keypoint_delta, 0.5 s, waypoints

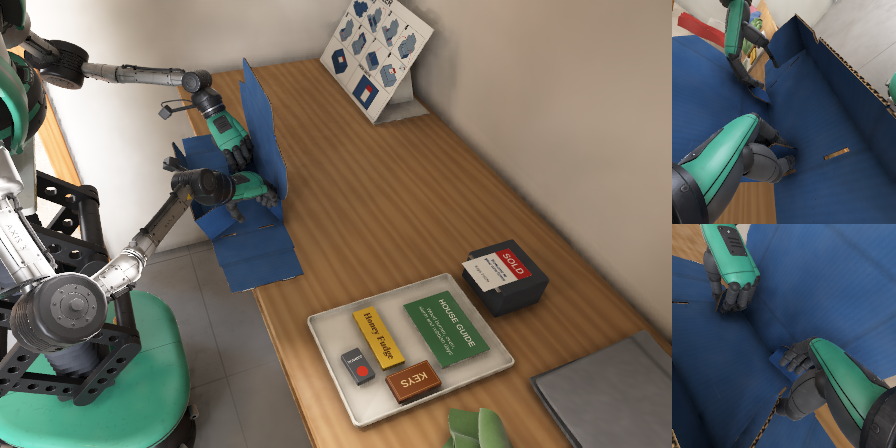R -151 765 837, 13 98 17, 61 -22 76, 49, tips 15 14 124, 22 79 126, 4 78 126, -12 79 122, -27 81 109. L -215 795 1023, 20 97 10, -54 2 84, 0, tips 18 -39 123, 19 -52 125, 4 -50 125, -12 -48 121, -27 -48 109. Base. Camera 1573, 3 69 72, 100 -5 0

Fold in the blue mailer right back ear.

R501500487499501494500500504t500500500i499499499m500502500r500502500l500500500 L497515502494500504494501504t500480492i500512495m500504497r500500499l501500500 B500500500
